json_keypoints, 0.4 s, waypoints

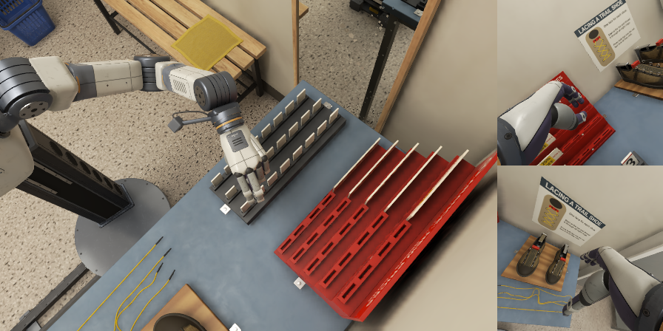R 498 6 506, 0 0 -100, 100 0 0, 96, tips 15 -12 123, 21 106 124, 4 106 125, -13 107 122, -28 104 102. L 460 493 237, 48 -14 -87, -86 13 -49, 18, tips 16 -43 123, 21 -76 126, 4 -75 125, -9 -33 67, -20 -33 62. Base. Camera 713 439 990, -37 10 -92, 55 82 -13
{"right": {"points": [497.8, 6.1, 626.4, 439.6, 6.3, 506.5, 555.6, 6.3, 506.3], "thumb": [14.9, -12.0, 123.1], "index": [21.1, 105.6, 124.2], "middle": [3.9, 106.3, 125.3], "ring": [-12.5, 106.7, 121.6], "little": [-28.1, 104.4, 102.2]}, "left": {"points": [402.6, 509.4, 341.6, 443.7, 495.3, 228.1, 476.1, 490.5, 246.6], "thumb": [15.9, -42.9, 123.0], "index": [21.4, -75.5, 125.8], "middle": [4.1, -75.5, 125.4], "ring": [-9.3, -32.6, 66.9], "little": [-19.8, -33.5, 62.5]}, "base": [0.0, 0.0, 0.000]}

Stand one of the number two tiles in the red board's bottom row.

{"right": {"points": [497.8, 6.2, 626.3, 439.6, 6.2, 506.4, 555.6, 6.3, 506.2]}, "left": {"points": [336.5, 565.3, 254.7, 370.3, 567.0, 138.0, 404.5, 568.4, 154.1], "thumb": [15.9, -43.9, 123.0], "index": [21.4, -75.3, 125.8], "middle": [4.1, -75.6, 125.6], "ring": [-9.6, -32.6, 67.1], "little": [-18.5, -34.1, 62.7]}, "base": [0.0, -0.2, 0.000]}
